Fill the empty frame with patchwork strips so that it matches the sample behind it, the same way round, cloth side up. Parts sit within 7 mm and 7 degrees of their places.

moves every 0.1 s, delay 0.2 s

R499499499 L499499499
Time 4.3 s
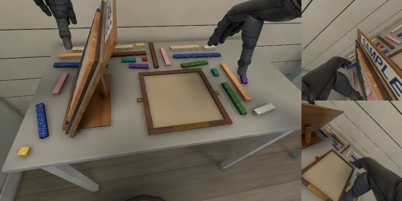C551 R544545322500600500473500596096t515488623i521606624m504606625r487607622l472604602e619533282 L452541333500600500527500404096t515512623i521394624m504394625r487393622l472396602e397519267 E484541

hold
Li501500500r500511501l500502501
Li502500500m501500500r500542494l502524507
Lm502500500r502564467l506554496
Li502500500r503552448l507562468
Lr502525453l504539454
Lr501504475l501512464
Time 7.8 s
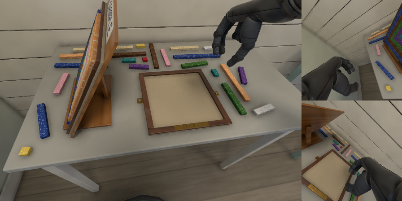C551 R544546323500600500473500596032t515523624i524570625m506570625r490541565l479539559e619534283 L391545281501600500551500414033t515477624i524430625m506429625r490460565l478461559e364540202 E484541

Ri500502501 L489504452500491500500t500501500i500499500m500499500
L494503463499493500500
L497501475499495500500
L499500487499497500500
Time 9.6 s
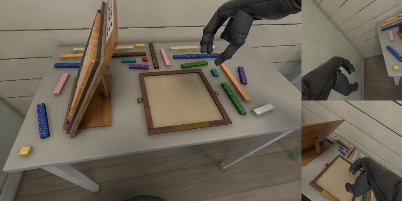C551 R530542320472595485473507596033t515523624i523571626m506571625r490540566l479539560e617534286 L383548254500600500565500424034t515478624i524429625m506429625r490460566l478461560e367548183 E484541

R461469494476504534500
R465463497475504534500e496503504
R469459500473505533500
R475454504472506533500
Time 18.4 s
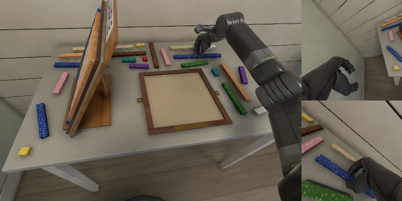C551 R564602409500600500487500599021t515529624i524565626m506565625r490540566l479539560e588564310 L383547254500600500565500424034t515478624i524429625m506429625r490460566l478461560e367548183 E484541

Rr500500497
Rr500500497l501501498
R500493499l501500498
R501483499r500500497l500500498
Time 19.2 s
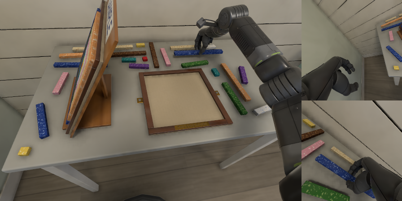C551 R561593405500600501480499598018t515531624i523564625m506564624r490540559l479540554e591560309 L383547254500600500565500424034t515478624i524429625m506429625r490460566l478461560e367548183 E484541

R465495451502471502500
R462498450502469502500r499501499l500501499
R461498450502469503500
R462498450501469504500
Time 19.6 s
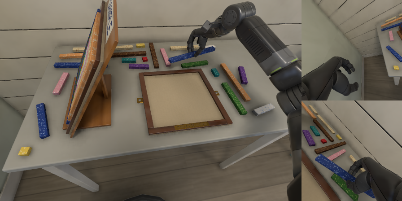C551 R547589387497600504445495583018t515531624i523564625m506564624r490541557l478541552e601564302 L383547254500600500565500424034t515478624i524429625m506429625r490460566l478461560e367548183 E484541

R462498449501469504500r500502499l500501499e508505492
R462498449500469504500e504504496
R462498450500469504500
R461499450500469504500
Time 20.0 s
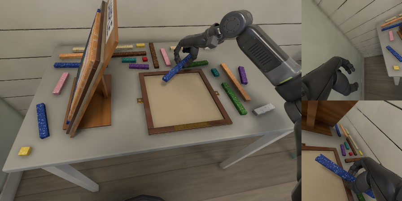C551 R531588367491600504415490553018t515531624i523564625m506564624r490543556l478542551e605566299 L383547254500600500565500424034t515478624i524429625m506429625r490460566l478461560e367548183 E484541

R461498451500469504500
R461499451499469504500
R465500455499471504500
R470503461499476503500
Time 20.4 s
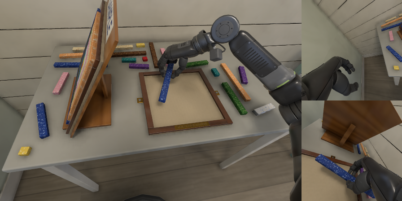C551 R515588347486599499402486512018t515531624i523564625m506564624r490543556l478542551e601570300 L383547254500600500565500424034t515478624i524429625m506429625r490460566l478461560e367548183 E484541

R479507472499482502500
R487510483499489501500
R495508492499495501500
hold
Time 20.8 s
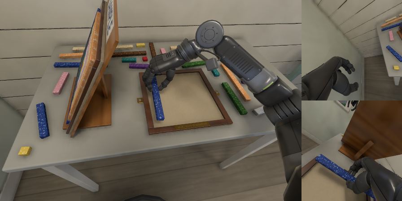C551 R506590335484599494402483486018t515531624i523564625m506564624r490543556l478542551e596574303 L383547254500600500565500424034t515478624i524429625m506429625r490460566l478461560e367548183 E484541

R501500499
hold
hold
hold
R501502502
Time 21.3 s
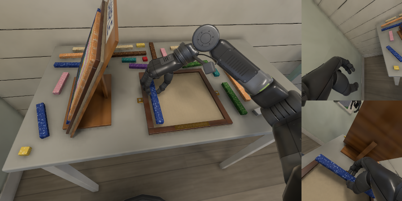C551 R505592334484598493403483485018t515531624i523564625m506564624r490543556l478542551e596575303 L383547254500600500565500424034t515478624i524429625m506429625r490460566l478461560e367548183 E484541

R501505505
R501507504
R501508501e502500498
R501510499t499509497i500496499
R501510499
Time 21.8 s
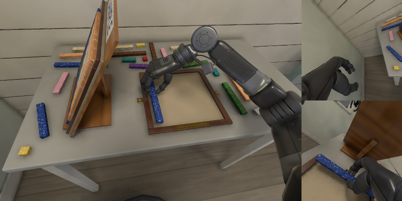C551 R505594336484598493403483485018t515531624i523564625m506564624r490543556l478542551e595575302 L383547254500600500565500424034t515478624i524429625m506429625r490460566l478461560e367548183 E484541

R501508499
R501503500
R500500502
R500499504
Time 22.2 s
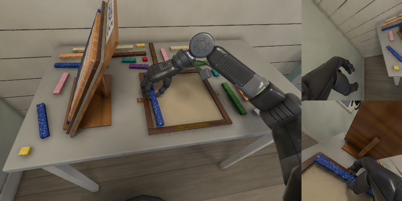C551 R505598336484598493403483485018t514531624i524564625m506564625r490543556l478542551e596577302 L383548254500600500565500424034t515478624i524429625m506429625r490460566l478461560e367548183 E484541

R500500503501500500500t501509498m500495498
R501501501503500501500
R501503499503500501500
R502503499503500501500
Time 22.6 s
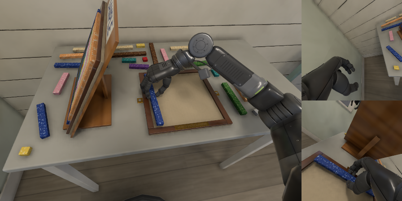C551 R505599337484598494403483484018t515531624i524564625m506564625r490543556l478542551e595577302 L383548254500600500565500424034t515478624i524429625m506429625r490460566l478461560e367548183 E484541

hold
hold
hold
Rt500505499i500498500m500497500 L504502510501501500500
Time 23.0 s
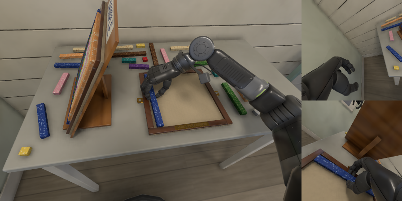C551 R505600337483598497403482484018t515531624i524564625m506564625r490543556l478542551e596577301 L383548254500600500565500424034t515478624i524429625m506429625r490460566l478461560e367548183 E484541

R500498500t500501500i500499500m500499500 L507507523501503500500
Rt500499500i500501500m500501500 L512512539500506499500
R499498500t500498500i500502500m500502500 L515516551501508499500
R497500499t500498500i500503500m500503500 L517518558501508499500
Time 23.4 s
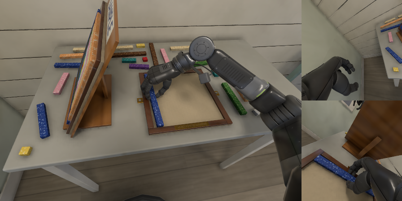C551 R505600337483598497403482484020t515530624i524564625m507565625r490543556l478542551e596577301 L385550260500600500562500422034t515478624i524429625m506429625r490460566l478461560e366546188 E484541

R494501498t500497500i500503500m500503500 L517518560502508499500e495491542
R493501497t500495500i500505500m500504500r500498504l501498503 L517518560502509498500e497491543
R494500498t500495500r500499503l501497504 L517518558502509498500e500492543
R497500498t500496500m500503500r500498507l500499504 L517519558502509499500e502497545
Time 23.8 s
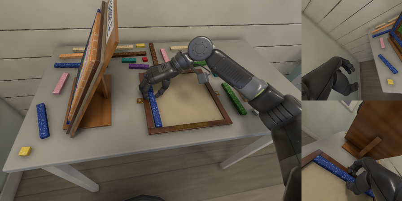C551 R503600336483598497403482484026t515527624i524567625m507568625r490543556l478542551e595578302 L391558284502600501553499415034t515478624i524429625m506429625r490460566l478461560e364543205 E484541

Rr500500504l500499502 L517518559502508499500e504497545
R502498499t501499500r500499503l500500502 L517518560502508499500e507500547
R503495500r500500502 L517517560502509499500e510501547
R503487499r500500502l500500502 L517518558502509498500
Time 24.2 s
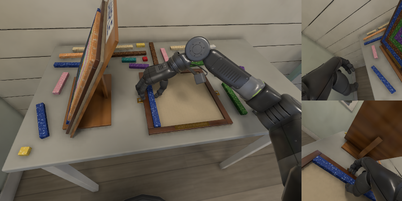C551 R502600336483598497403482484034t515522624i524571625m507571625r490541562l478540555e595577302 L398565308505600501542499409034t515478624i524429625m506429625r490460566l478461560e366540224 E484541

R504476500500502500500t500501500r500500502 L516518559502508498500
R513468501501507499500r500500502l500500502 L516519559502508499500
R526465504501514498500 L516518560502509499500
R541470506500523497500r500499501 L517518559501509499500e527506546
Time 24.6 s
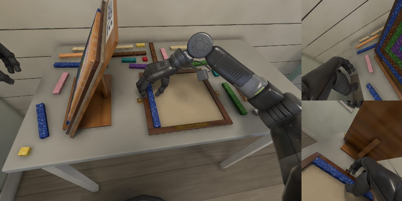C551 R504594336483598497403482486034t515522624i524571625m507571625r490541564l478540557e596574302 L405573332508600501531499405034t515478624i524429625m506429625r490460566l478461560e372543243 E484541

R552476508499530496500r500499501l501500501 L517518559501508498500
R557480509499533496500 L517517559502508499500
R558481510499534496500 L516517558502508499500
R556481510498533496500 L513515552502507499500
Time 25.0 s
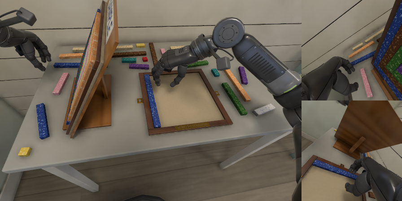C551 R521583339488599502403487520034t515523624i524571625m507571625r490540566l478540559e611565292 L412582357510599500519498402034t515478624i524429625m506429625r490460566l478461560e384546262 E484541

R556481510498533496500 L510513543502506499500
R556480510498533496500 L507509531502504499500
R554481509497532496500 L504505519501502499500
R548482508497529497500 L501501508501501500500
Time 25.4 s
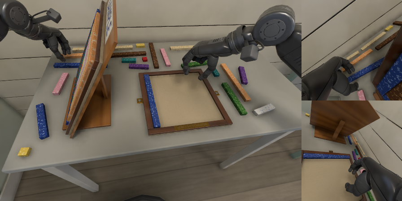C551 R545575344494600504422493563034t515523624i524571625m507571625r490540566l479540559e623556279 L417588377512599500508499400034t515478624i524429625m506429625r490460566l478461560e401549276 E484541

R540485507497524497500
R529490505498517498500
R518493503499511499500
R508496501499505499500
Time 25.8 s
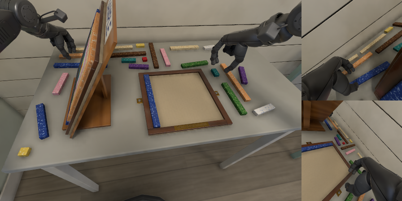C551 R564569347499600501452499588034t515523624i524571625m507571625r490540566l479540559e626552273 L418589381512599501507500400034t515478624i524429625m506429625r490460566l478461560e404549278 E484541

hold
hold
R499499498
hold
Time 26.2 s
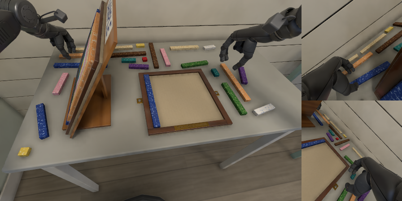C551 R567568348500600500458500591034t515523624i524571625m507571625r490540566l479540559e626552273 L418589381512599501507500400034t515478624i524429625m506429625r490460566l478461560e404549278 E484541

hold
L499498499
R499499498 L499498498
L499498498
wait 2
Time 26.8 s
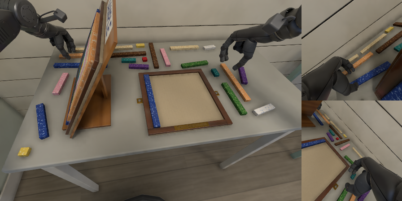C551 R567568348500600500458500591034t515523624i524571625m507571625r490540566l479540559e626552273 L418589380512599501507500400034t515478624i524429625m506429625r490460566l478461560e404549278 E484541

hold
L500506499t500501500i500499500m500499500
L500514499
L499523499
L499526499500500499500
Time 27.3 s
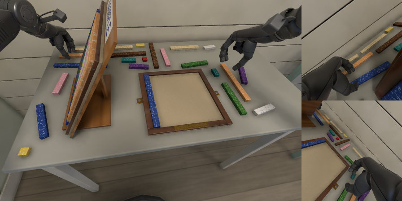C551 R567568348500600500458500591034t515523624i524571625m507571625r490540566l479540559e626552273 L418591381512599501507500400035t515478624i524428625m506428625r490460566l478461560e404551278 E484541

L499522498e500509500
L500514498
L499504499
hold
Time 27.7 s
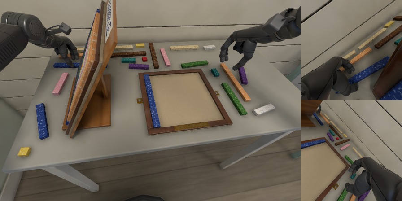C551 R567568348500600500458500591034t515523624i524571625m507571625r490540566l479540559e626552273 L418600380513599501507500400036t515478624i524428625m506428625r490460566l478461560e403555278 E484541

L500499499
hold
hold
hold
L499500498t500494500i500505500m500506500
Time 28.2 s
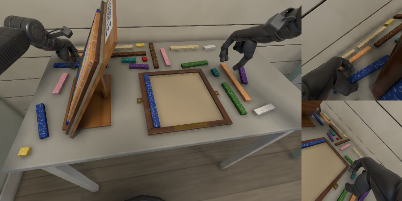C551 R567568348500600500458500591034t515523624i524571625m507571625r490540566l479540559e626552273 L418601381513599501507500400036t515478624i524428625m506428625r490460566l478461560e404555278 E484541

Lt500489500i500511500m500511500
L498500498t500496500i500502500m500502500r500500499
Lt501492498i499504499m500503498r500500497l501500498
Lt500501500i500504500m500501500r500501500l501500500
Lt500498500i500503500m500503500r500500501
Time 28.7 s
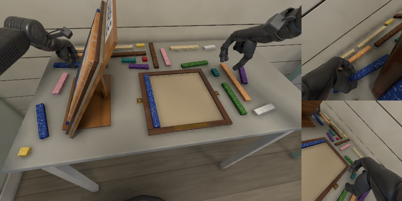C551 R567568348500600500458500591034t515523624i524571625m507571625r490540566l479540559e626552273 L417602380513599501507500400023t515471624i524434625m506434625r490460565l478461559e403555278 E484541

L500499499t500495499i500504499m500505499r500500499l500500499
L500498499500500501500t501488497i499504499m500505498r500500497l500500497
L500489499i499504499r500500497
L498476498t501489497i499504499m500505498r500500497l501499497
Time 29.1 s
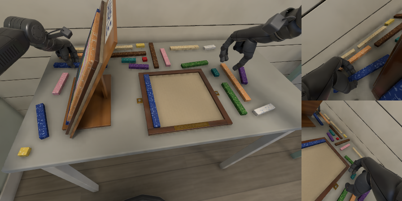C551 R567568348500600500458500591034t515523624i524571625m507571625r490540566l479540559e626552273 L417602381512599501507500400018t515470624i524437625m506436625r490460564l479461558e404555278 E484541

L488461494500498501500i499505498m500506498r500500497
L475453489500496503500l501499498
L460454484500494505500i500504499r500500497l500500498
L453463479499494505500
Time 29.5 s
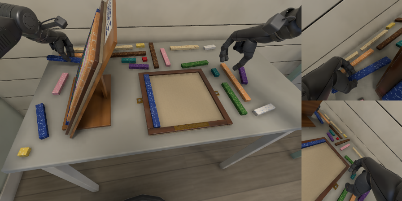C551 R567568348500600500458500591034t515523624i524571625m507571625r490540566l479540559e626552273 L413588379510600501510500400016t516468624i523439624m506436625r490460561l479460555e401549276 E484541

L454469469499493505500t499495499i501498501m500506498r500499497l500500498e469483474
Re500498500 L461473458499494504500l500499498e461485464
L470479447499495503500t498494499e458491457
L478484440499497502500t498493498i499502500r499499499e460496452
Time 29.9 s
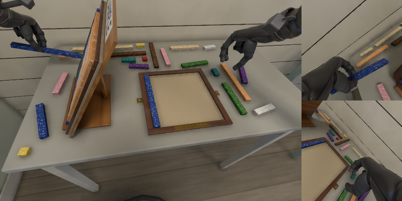C551 R567568347500600500458500591034t515523624i524571625m507571625r490540566l479540559e626551273 L395575367502600501519500402016t517468624i524439625m507436625r490459558l479460552e388541265 E484541

L486488436500498502500t499491497i499503499l500499499e463498448
L492492435m499507497r500499499
L496495434499499500500t499490497i500503499m499508497r500498499
L497495433499499499500
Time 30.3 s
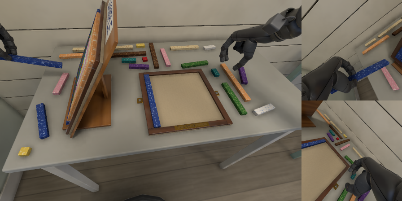C551 R568568348500600500458500591034t515523624i524571625m507571625r490540566l479540559e626551273 L388570343499600501523501403015t516468624i523441624m506436625r490459557l478458551e372541244 E484541

L498495434499499499500
L498495433
L499495434
L498495433499499499500
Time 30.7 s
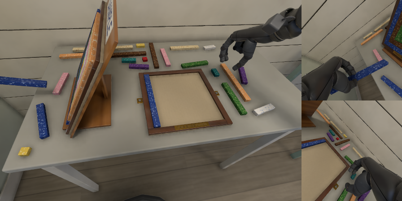C551 R567568348500600500458500591034t515523624i524571625m507571625r490540566l479540559e626551273 L387569316499600501524501403014t516468624i523441624m506436625r490457556l478458551e364543221 E484541

L498495434
L499495436
L499496442499500500500
L499496452
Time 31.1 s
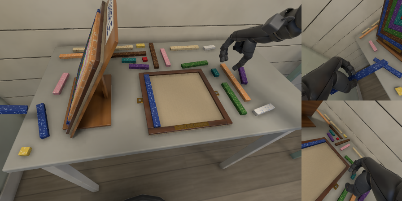C551 R567568348500600500458500591034t515523624i524571625m507571625r490540566l479540559e626551273 L386567289500600501526501403014t516468624i523441624m506436625r490457556l478458551e364546196 E484541

L499497465e507507469
L500497478499500499500e505506481
L500499490e502504492
L500499497t498494499i500500501m500507498
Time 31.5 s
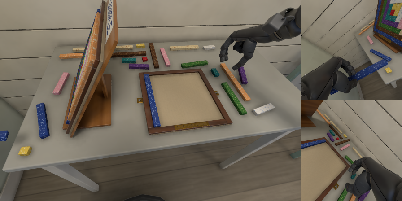C551 R567568348500600500458500591034t515523624i524571625m507571625r490540566l479540559e626551274 L386566274500600501526501403014t516467624i523441624m506436625r490457556l478458551e367549182 E484541

Lt498495499i500501500
Lt501498500i500501500
Lt500505502i500498501m501497502r500503510l501503509
hold
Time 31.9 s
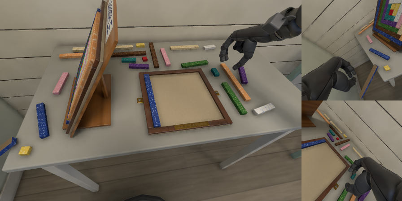C551 R567568348500600500458500591034t515523624i524571625m507571625r490540566l479540559e626551274 L386566273500600500526500403004t515462623i523442624m506443623r490457556l478458551e367549181 E484541

hold
Lr500500502l500500502
Lr500500501
hold
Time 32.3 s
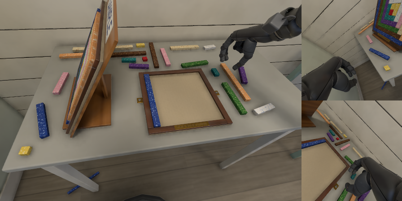C551 R567568348500600500458500591034t515523624i524571625m507571625r490540566l479540559e626551274 L386566273500600500526500403011t514466624i523440626m507440625r490460566l479461560e367549181 E484541

E505501
E520502
E546505
E576508
E607512
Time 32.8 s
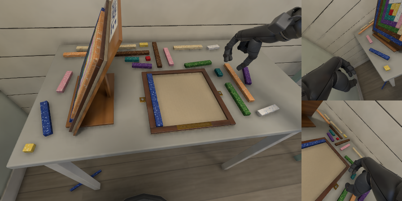C552 R575568343500600500464500593034t515523624i524571625m507571625r490540566l479540559e629551265 L389565280500600500520500402011t514466624i523440626m507440625r490460566l479461560e365549190 E488541

E633515
E654517
E666518
E672519
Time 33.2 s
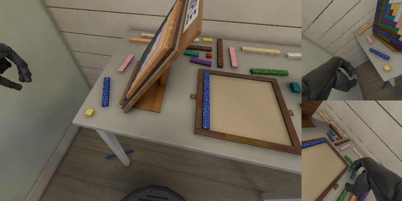C555 R621567294500600500512500599034t515523624i524571625m507571625r490540566l479540559e631550200 L427564326500600500471500404011t514466624i523440626m507440625r490460566l479461560e363547258 E517544

E671519
E663518
E646516
E623514
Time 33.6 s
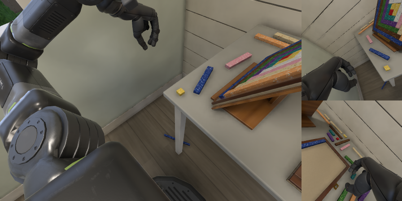C553 R631567189500600500579500562034t515523624i524571625m507571625r490540566l479540559e572550115 L517564349500600500412500453011t514466624i523440626m507440625r490460566l479461560e424548346 E562549

E593511
E561507
hold
hold
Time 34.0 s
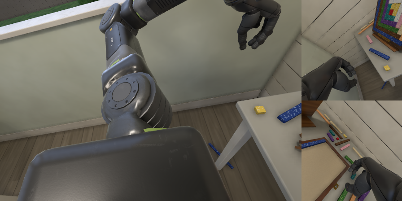C551 R607567143500600500596500528034t515523624i524571625m507571625r490540566l479540559e524550096 L560565334500600500401500489011t514466624i523440626m507440625r490460566l479461560e472548366 E583552

hold
hold
hold
hold
L499500502500499500500
